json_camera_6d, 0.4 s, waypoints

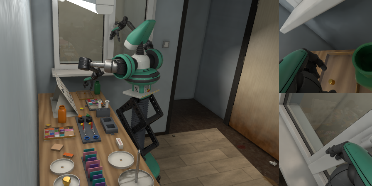R -243 -527 2429, -8 93 36, -78 -29 55, 96, tips 15 -12 123, 21 106 124, 4 106 125, -12 107 122, -27 103 103. L -499 -47 2369, -21 92 32, 88 33 -35, 31, tips 15 -15 124, 15 -78 125, 7 -44 74, -10 -40 66, -21 -39 59. Base. Camera 933, 9 -93 -36
{"right": {"position": [-0.243, -0.527, 2.429], "rotation": [-0.619, 0.236, -0.749, -0.781, -0.288, 0.555], "gripper": 0.096, "thumb": [0.015, -0.012, 0.123], "index": [0.021, 0.106, 0.124], "middle": [0.004, 0.106, 0.125], "ring": [-0.012, 0.107, 0.122], "little": [-0.027, 0.103, 0.103]}, "left": {"position": [-0.499, -0.047, 2.369], "rotation": [0.426, -0.211, 0.880, 0.879, 0.326, -0.347], "gripper": 0.031, "thumb": [0.015, -0.015, 0.124], "index": [0.015, -0.078, 0.125], "middle": [0.007, -0.044, 0.074], "ring": [-0.010, -0.040, 0.066], "little": [-0.021, -0.039, 0.059]}, "base": [0.000, 0.000, 0.000]}

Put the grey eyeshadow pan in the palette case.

{"right": {"position": [-0.243, -0.527, 2.430], "rotation": [-0.620, 0.235, -0.749, -0.780, -0.287, 0.556], "gripper": 0.096, "thumb": [0.015, -0.012, 0.123], "index": [0.021, 0.106, 0.124], "middle": [0.004, 0.106, 0.125], "ring": [-0.013, 0.107, 0.122], "little": [-0.028, 0.104, 0.103]}, "left": {"position": [-0.499, -0.047, 2.369], "rotation": [0.426, -0.211, 0.880, 0.879, 0.326, -0.347], "gripper": 0.031, "thumb": [0.015, -0.015, 0.124], "index": [0.015, -0.079, 0.125], "middle": [0.007, -0.043, 0.073], "ring": [-0.010, -0.040, 0.066], "little": [-0.021, -0.039, 0.059]}, "base": [0.002, 0.000, -0.016]}
